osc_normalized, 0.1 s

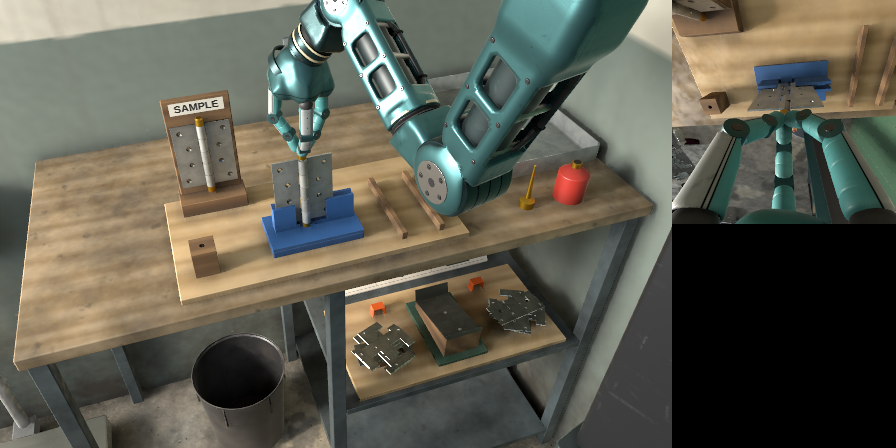R 497 37 196, 4 3 -100, -78 -63 -5, 0, tips 0 -7 153, 8 4 153, -7 4 153. Base. Camera -194 428 698, 64 -42 -64, -56 -83 -2

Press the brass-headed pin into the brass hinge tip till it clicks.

[0.000, 0.000, -0.014, 0.000, 0.000, 0.000, 1.00, 0.000, 0.000, 0.000, -0.007, -0.006, -0.006, 0.006, -0.006, -0.006, 0.000, 0.000, 0.000]
